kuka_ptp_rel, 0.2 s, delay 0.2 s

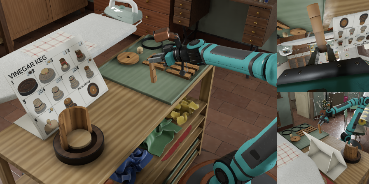R joints 20 -26 134 72 31 -83, 556 -67 183, 90 19 -40, -20 98 1, 25. Camera -172 965 938, 49 -63 -60, -79 -62 0

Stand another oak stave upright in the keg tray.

PTP_REL {A1 -0.20, A2 0.51, A3 1.45, A4 3.84, A5 -0.09, A6 -4.31}
GRIP(14.2)
